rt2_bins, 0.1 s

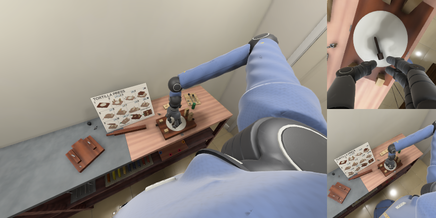R 510 -351 969, 0 0 -100, -96 -27 0, 23, tips 0 -24 176, 15 22 178, -15 22 178. Base. Head -30 49. Camera 123 -48 1701, 57 -32 -76, -50 -87 0

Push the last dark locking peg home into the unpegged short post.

0 128 128 124 127 129 123 217 128 128 128 128 128 128 128 128 128 128 128 128 128 128
